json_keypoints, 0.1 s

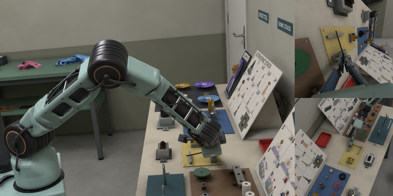R 613 44 43, 36 70 -61, 8 63 77, 3. Base. Camera 131 -1048 646, 23 92 -31, 96 -27 -10
{"arm": {"points": [570.3, -40.4, 116.4, 612.2, 36.7, 33.8, 614.0, 51.3, 51.5]}, "base": [0.0, 0.0, 0.000]}

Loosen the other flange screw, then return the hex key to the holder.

{"arm": {"points": [570.3, -41.4, 111.4, 611.7, 31.0, 23.0, 614.6, 55.0, 52.2]}}
